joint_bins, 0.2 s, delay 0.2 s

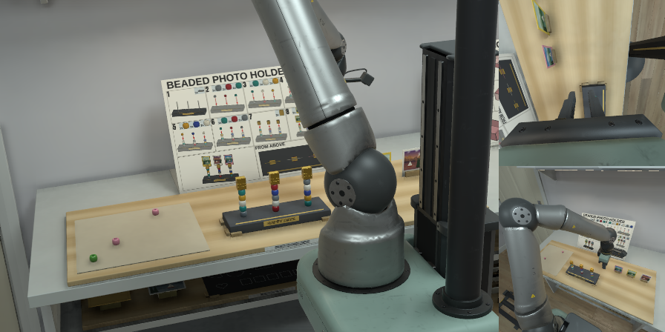R joints 52 28 -61 117 31 53 48, -51 -422 156, 0 0 -100, -3 100 0, 24. Torso joints 492. Base. Camera 416 990 682, -18 -92 -36, -97 22 -6

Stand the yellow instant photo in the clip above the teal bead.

155 144 137 106 135 136 115 55 128 128 128 128
